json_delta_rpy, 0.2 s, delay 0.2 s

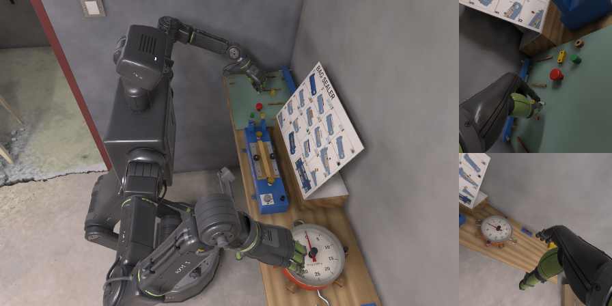R 342 -477 429, 0 0 -100, 100 0 0, 96, tips 15 -12 123, 21 106 124, 4 106 125, -13 107 122, -28 104 102. L 458 460 56, 25 17 -95, -75 65 -9, 0, tips 14 -39 125, 16 -55 126, 7 -44 66, -10 -42 58, -22 -40 53. Base. Camera 233 -730 1095, 5 62 -79, 100 -5 3

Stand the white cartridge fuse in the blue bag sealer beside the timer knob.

{"left": {"position": {"x": -0.5, "y": 0.1, "z": -7.3}}}
